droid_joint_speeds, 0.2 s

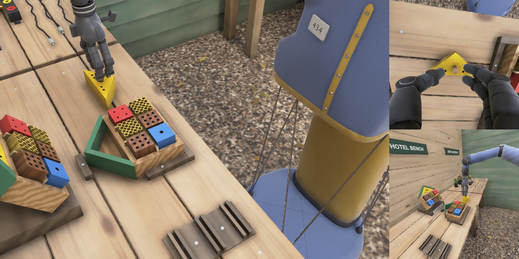R joints 132 65 -130 120 -78 15 51, 613 -442 96, 0 5 -100, -1 100 5, 40, tips 0 -32 176, 15 30 178, -15 30 178. Torso joints 599. Camera 899 483 797, -39 -57 -72, -83 56 1

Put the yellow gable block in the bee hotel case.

[-0.05, 0.01, 0.00, 0.01, 0.03, -0.04, 0.02, 0.78, 0.000, 0.017, 0.000, 0.000, -0.009, 0.000, 0.000, -0.014, 0.000, 0.000]
